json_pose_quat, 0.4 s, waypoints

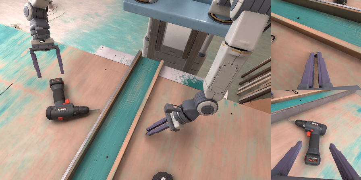R 783 -407 125, 58 46 -67, 70 -70 12, 76. L 817 61 32, 38 -57 -73, -84 -55 0, 7. Camera 1069 71 659, -54 -19 -82, -38 92 4
{"right": {"position": [0.783, -0.407, 0.125], "rotation": [0.104, -0.835, -0.371, -0.393], "gripper": 0.076}, "left": {"position": [0.817, 0.061, 0.032], "rotation": [0.172, 0.819, -0.442, 0.322], "gripper": 0.007}}

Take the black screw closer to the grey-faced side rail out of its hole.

{"right": {"position": [0.784, -0.407, 0.125]}, "left": {"position": [0.810, 0.071, 0.017], "rotation": [0.170, 0.822, -0.442, 0.316], "gripper": 0.000}}
